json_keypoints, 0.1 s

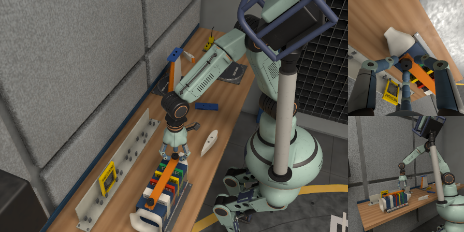R 278 335 173, -1 0 -100, -32 95 1, 40, tips 0 -28 146, 24 14 146, -24 14 147. Base. Camera -34 1083 1148, 28 -67 -69, -92 -39 0
{"arm": {"points": [278.4, 335.0, 292.7, 287.1, 307.2, 172.5, 267.9, 363.7, 172.9], "thumb": [0.0, -27.5, 146.4], "index": [24.2, 14.1, 146.3], "middle": [-24.1, 14.1, 146.6]}, "base": [0.0, 0.0, 0.000]}

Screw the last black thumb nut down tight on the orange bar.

{"arm": {"points": [277.7, 334.9, 292.6, 298.4, 314.1, 172.4, 256.7, 356.9, 172.7], "thumb": [0.0, -28.5, 146.5], "index": [23.7, 13.7, 146.4], "middle": [-24.6, 14.3, 146.5]}, "base": [0.0, 0.1, 0.000]}
